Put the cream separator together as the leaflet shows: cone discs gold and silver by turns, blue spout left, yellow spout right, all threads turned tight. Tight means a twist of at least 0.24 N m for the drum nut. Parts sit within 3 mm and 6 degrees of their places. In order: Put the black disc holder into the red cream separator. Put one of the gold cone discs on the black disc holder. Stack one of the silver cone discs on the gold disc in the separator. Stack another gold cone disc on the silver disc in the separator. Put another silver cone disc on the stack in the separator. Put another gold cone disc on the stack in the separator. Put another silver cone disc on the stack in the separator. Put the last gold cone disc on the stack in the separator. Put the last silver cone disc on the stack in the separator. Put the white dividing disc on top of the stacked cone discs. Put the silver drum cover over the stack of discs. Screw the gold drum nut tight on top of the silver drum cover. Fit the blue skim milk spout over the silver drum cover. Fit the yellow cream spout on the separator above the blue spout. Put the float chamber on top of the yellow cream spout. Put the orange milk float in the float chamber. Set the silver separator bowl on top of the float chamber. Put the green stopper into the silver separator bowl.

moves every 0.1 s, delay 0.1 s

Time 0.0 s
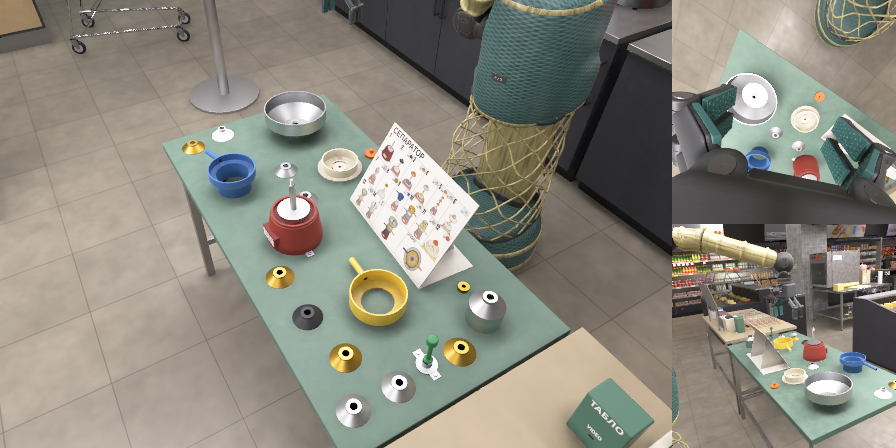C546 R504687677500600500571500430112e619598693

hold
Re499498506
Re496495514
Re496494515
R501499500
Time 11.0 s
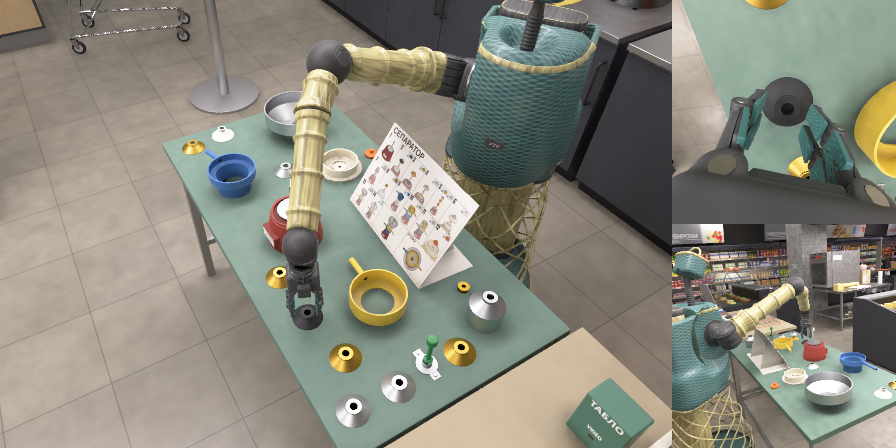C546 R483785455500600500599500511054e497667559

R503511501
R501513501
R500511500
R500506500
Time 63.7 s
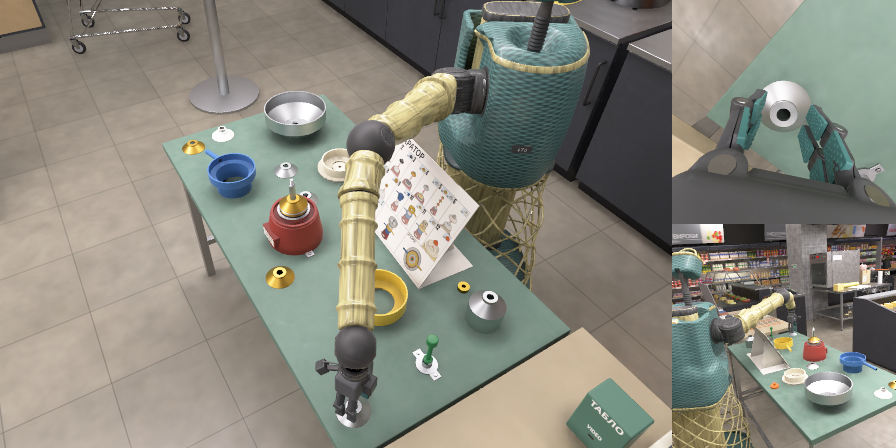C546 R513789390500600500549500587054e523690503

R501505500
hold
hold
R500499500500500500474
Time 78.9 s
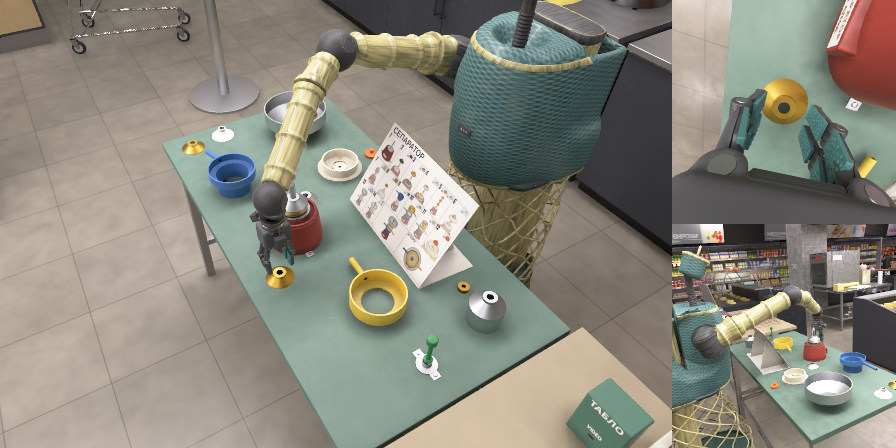C546 R461781491500600500586500552054e501677594

hold
hold
R501505499
R502510499
R502512499
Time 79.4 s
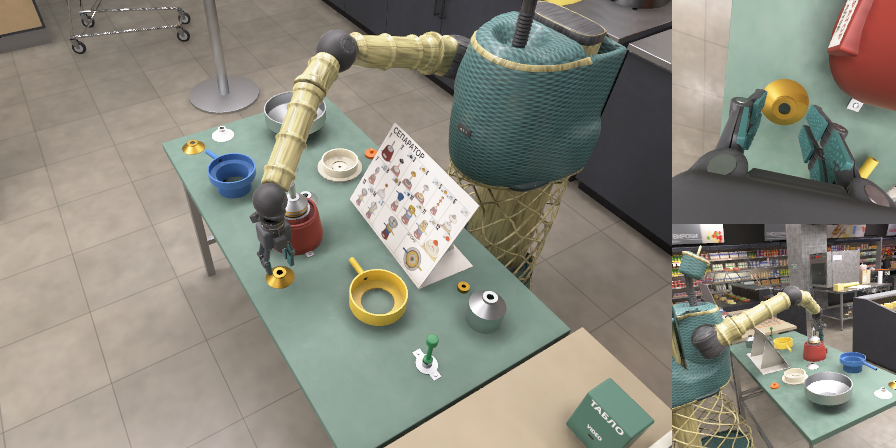C546 R461782490500600500586500552054e501678594

R501511499
R501513500
R501515500
R501511500e497508500
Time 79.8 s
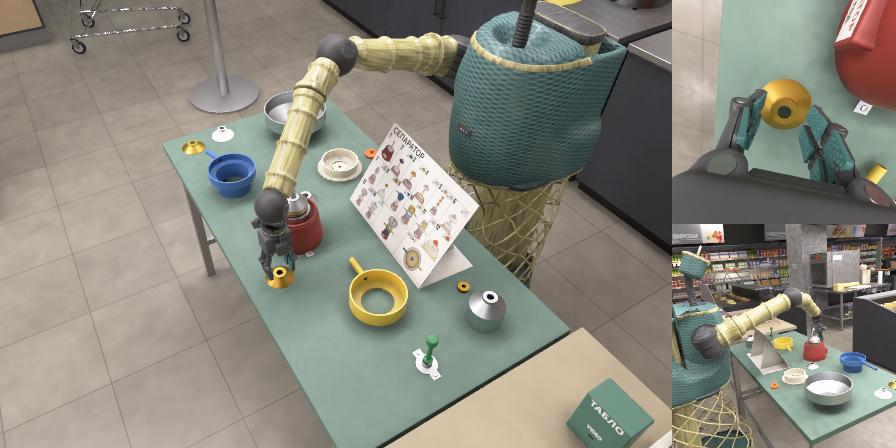C546 R462788490500600500586500552054e501681592

R500505500
hold
hold
R500500500500500500474
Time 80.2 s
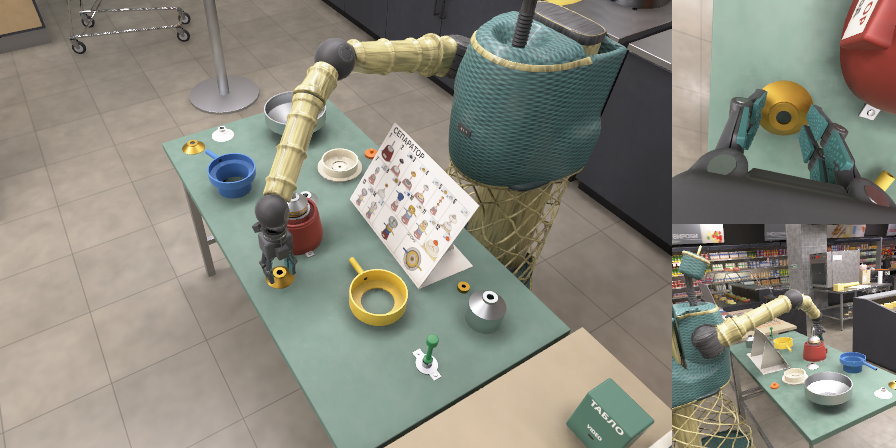C546 R462790490500600500586500552054e500682593

hold
hold
hold
hold
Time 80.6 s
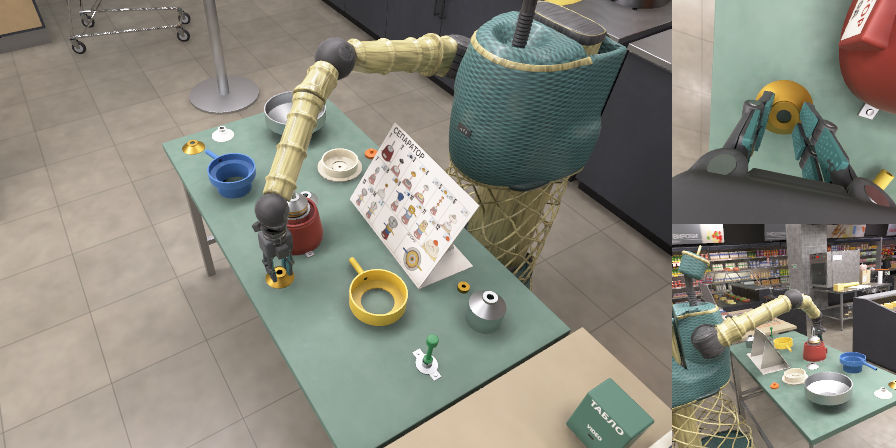C546 R462789490500600500586500552036e500682593

hold
R501501500500500500492
R501492500
R500479500500501500500
R500462501500505500500
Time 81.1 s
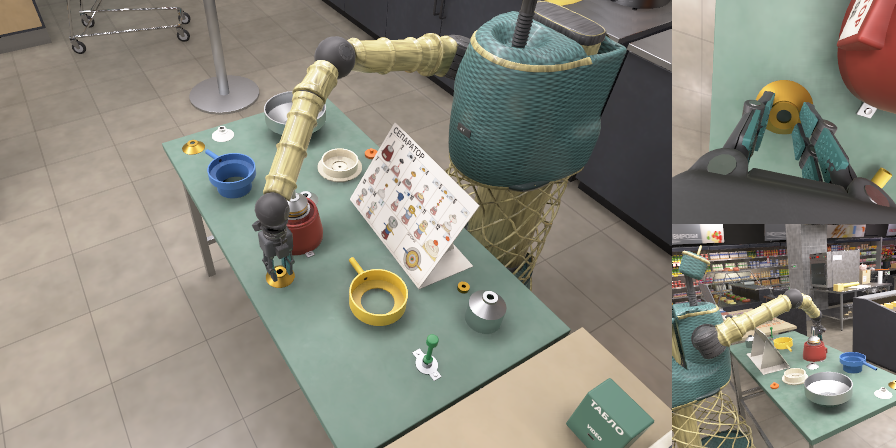C546 R462786490500600500586500551036e501679593

R501451502500509500500
R502446504500512500500e507468510
R502445507501513500500e507468512
R502445510501514499500
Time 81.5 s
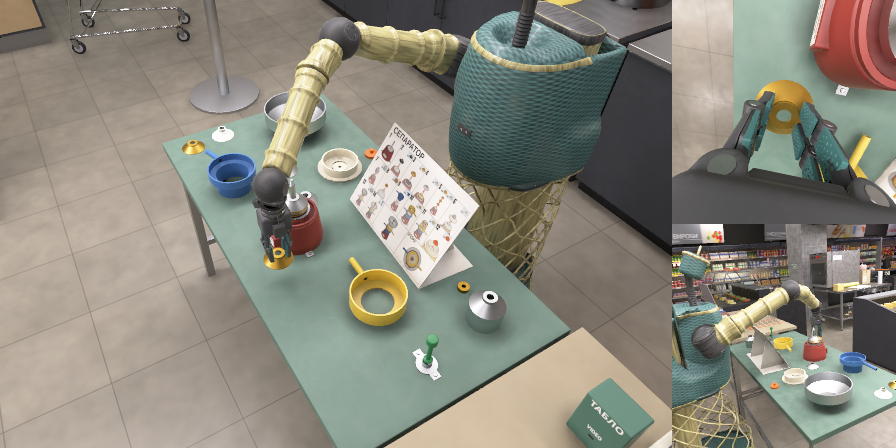C546 R462764492499600500593501537036e504665598

R503446513500514499500
R504448518500514500500
R506451525501514500500
R507457533501514499500
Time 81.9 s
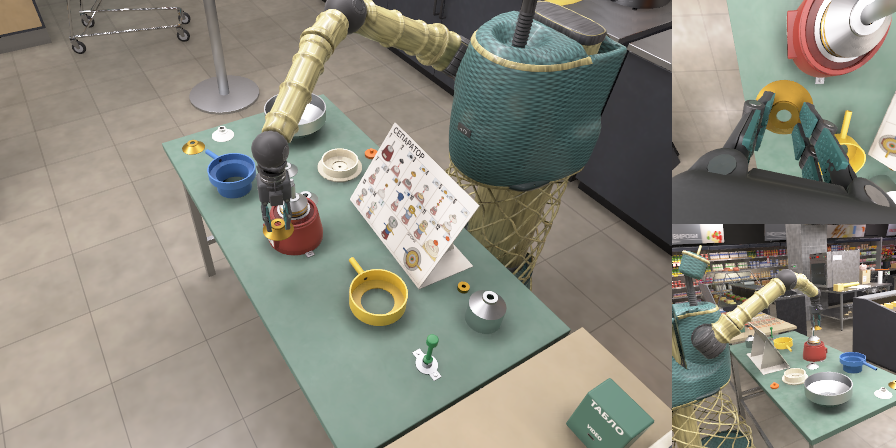C546 R464742500499600500599501516036e508649607

R508464540500514499500e507464539
R510472546500514499500e507466543
R511479550501514499500e509467544
R511487550501513499500e509471542
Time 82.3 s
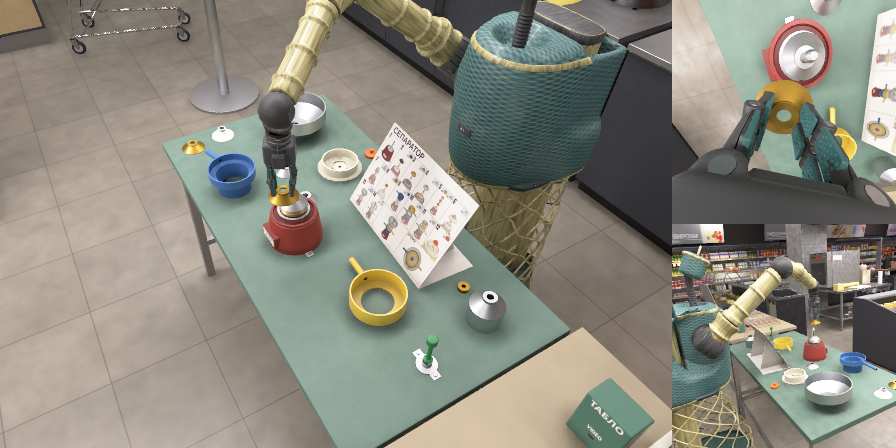C546 R468729519500600499600500495036e512633625

R510494545501510500500e508477538
R506505531501506500500e503488523
R503513514501503499500
R500513503
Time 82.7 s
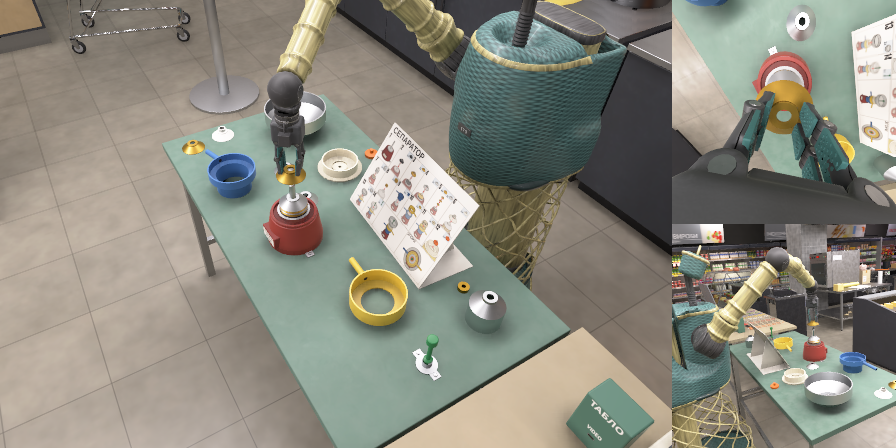C546 R470730533500600500599500484036e513627635

R500508501
hold
hold
hold
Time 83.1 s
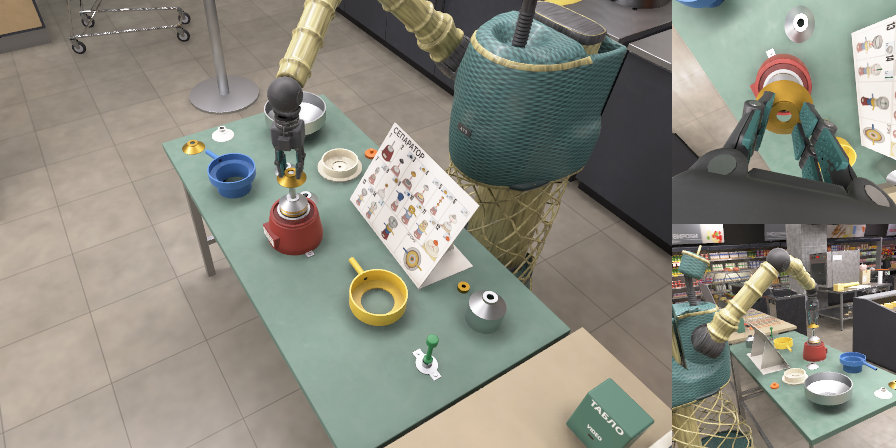C546 R470732533500600500599500484036e513627635

hold
hold
R500508499501500501500
R500517498502500501500
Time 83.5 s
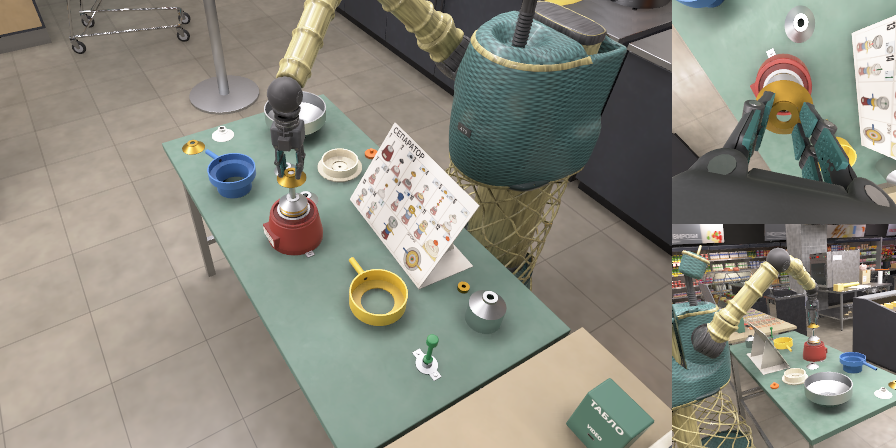C546 R470733533500600501599500484036e513628634

R500524498
R501527500
R501528501
R500527500
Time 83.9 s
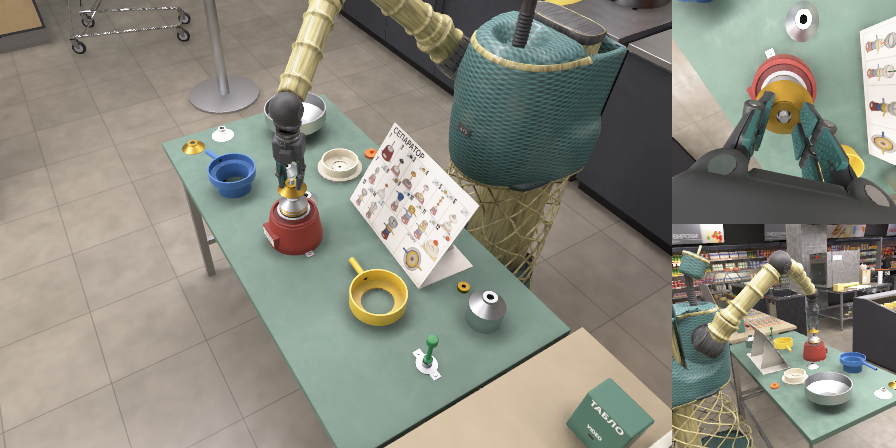C546 R470744533499600502599501484036e511631630

R500524499
R500518500e494509497
R500510500
R500506500
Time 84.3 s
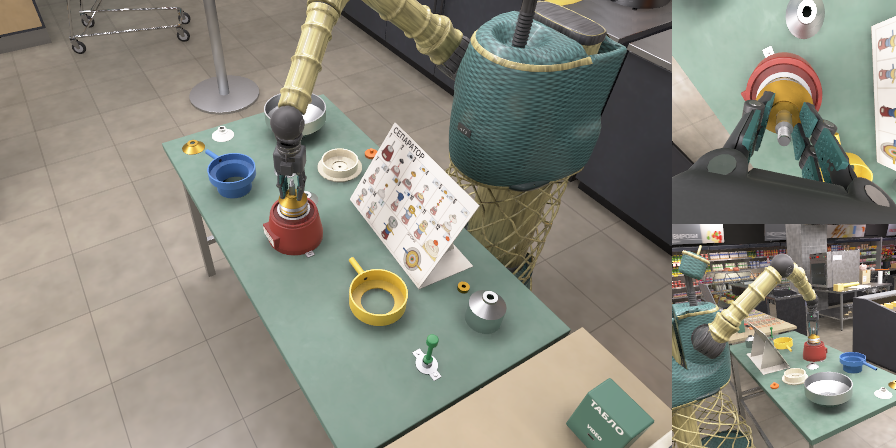C546 R470752533499600502599501484036e509635629

hold
R501500499
hold
hold
R500499500500500500518
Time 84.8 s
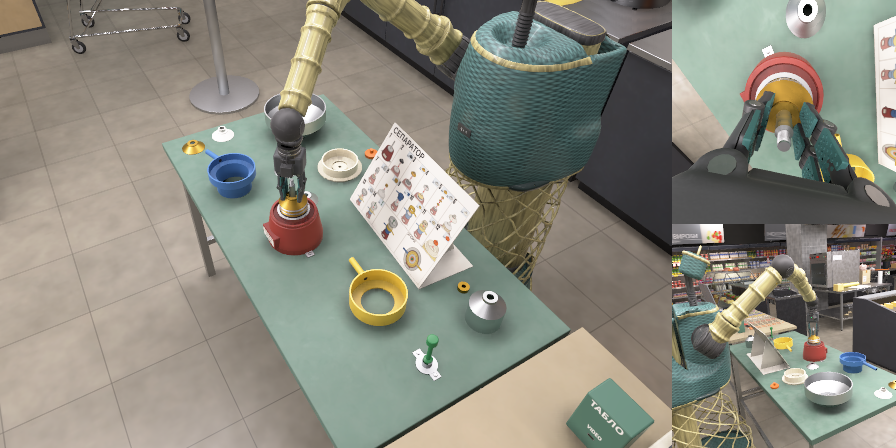C546 R470753533499600502599501484036e509635628

hold
hold
hold
R501499500
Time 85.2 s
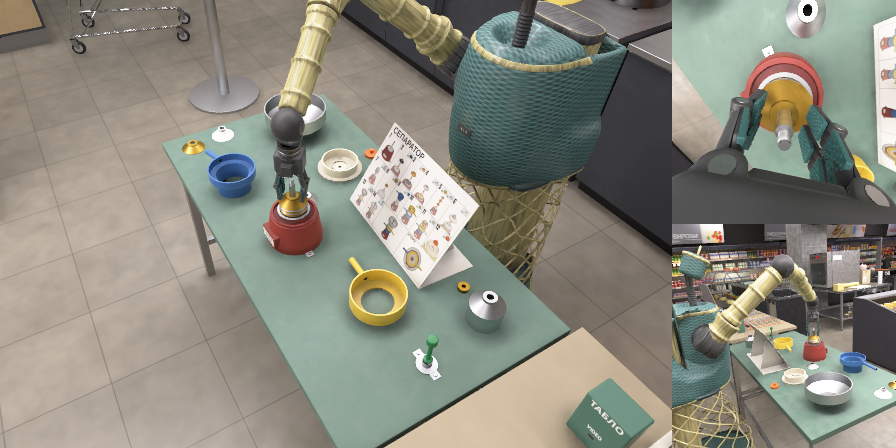C546 R470753533499600502599501484054e509635628

R501490500
R501481503
R503484517
R505494533
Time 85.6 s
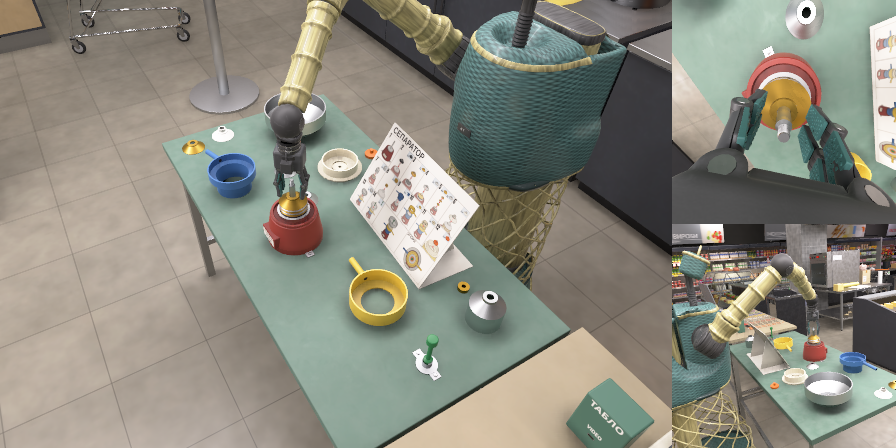C546 R471748534499600502599501484054e510631632

R506508542
R507519546499500500500e496495534
R508527546
R507528545
